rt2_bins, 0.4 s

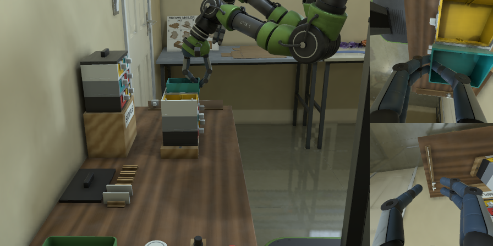R 406 -427 296, 24 0 -97, 3 100 1, 35, tips 0 -27 146, 12 25 147, -12 25 147. L 475 -89 209, -6 0 -100, 100 0 -6, 0, tips 0 7 144, 12 -7 146, -12 -7 146. Base. Camera 440 1188 542, 6 -94 -35, -100 -6 -3

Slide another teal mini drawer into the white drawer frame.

0 128 128 128 128 128 128 183 128 128 128 128 128 128 128 128 128 128 128 120 128 128 128 255 128 128 128 128 128 128 128 128 128 128 128 128
